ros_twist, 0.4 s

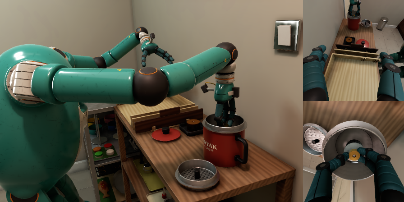R 598 -278 124, 0 0 -100, 80 60 0, 18, tips 0 -18 145, 12 17 146, -12 17 146. L 520 216 272, 12 -82 -56, -99 -16 2, 126, tips 0 75 145, 12 -74 147, -12 -74 147. Camera 188 -981 479, 22 93 -31, 96 -25 -7

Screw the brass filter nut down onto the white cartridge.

right_twist: {linear: {x: -0.001, y: 0.003, z: 0.000}, angular: {x: 0.00, y: -0.01, z: -1.64}}
right_gripper: {position: 0.003}
right_thumb: {thumb_x: 0.000, thumb_y: 0.000, thumb_z: 0.000}
right_index: {index_x: 0.000, index_y: 0.000, index_z: 0.000}
right_middle: {middle_x: 0.000, middle_y: 0.000, middle_z: 0.000}
left_twist: {linear: {x: 0.000, y: 0.000, z: 0.000}, angular: {x: 0.00, y: 0.00, z: 0.00}}
left_gripper: {position: 0.126}
left_thumb: {thumb_x: 0.000, thumb_y: 0.000, thumb_z: 0.000}
left_index: {index_x: 0.000, index_y: 0.000, index_z: 0.000}
left_middle: {middle_x: 0.000, middle_y: 0.000, middle_z: 0.000}
